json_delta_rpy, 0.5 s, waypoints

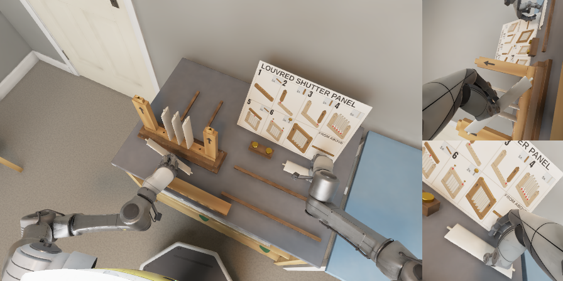R 616 -401 46, 4 -1 -100, 98 -20 5, 42, tips 14 22 134, 25 79 135, 6 80 135, -11 43 72. L 492 125 141, 82 24 -52, -54 64 -55, 2, tips 16 -38 135, 25 -57 135, 7 -55 136, -11 -45 61. Base. Camera 184 -133 1100, 40 12 -91, 26 -97 -2

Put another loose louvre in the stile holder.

{"right": {"position": {"x": 0.1, "y": 0.2, "z": -0.2}, "thumb": {"thumb_x": 0.4, "thumb_y": -0.2, "thumb_z": 0.1}, "index": {"index_x": 0.0, "index_y": -0.5, "index_z": -0.2}, "middle": {"middle_x": 0.0, "middle_y": -0.9, "middle_z": 0.0}, "ring": {"ring_x": 0.0, "ring_y": 0.3, "ring_z": -0.5}}, "left": {"position": {"x": 3.3, "y": -39.8, "z": 29.8}, "rotation": {"roll": 25.6, "pitch": -13.6, "yaw": -24.9}, "grip": 0.00, "thumb": {"thumb_x": 1.0, "thumb_y": -18.1, "thumb_z": -6.2}, "index": {"index_x": -1.5, "index_y": 7.2, "index_z": -2.9}, "middle": {"middle_x": -1.3, "middle_y": 8.5, "middle_z": -4.9}, "ring": {"ring_x": 0.0, "ring_y": 0.3, "ring_z": 0.3}}, "base": {"forward": 0.0, "left": -0.1, "turn_left": 0.0}}
